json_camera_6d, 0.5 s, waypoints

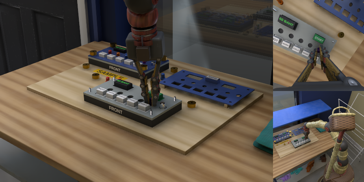R 39 15 1200, 10 87 48, 98 0 -21, 9. Base. Camera 589, -3 -91 -42
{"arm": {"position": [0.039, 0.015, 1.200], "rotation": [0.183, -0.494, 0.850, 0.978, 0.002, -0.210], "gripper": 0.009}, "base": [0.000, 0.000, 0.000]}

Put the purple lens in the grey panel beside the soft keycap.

{"arm": {"position": [0.040, 0.017, 1.203], "rotation": [0.187, -0.446, 0.875, 0.980, 0.029, -0.195], "gripper": 0.007}, "base": [0.000, 0.000, 0.000]}
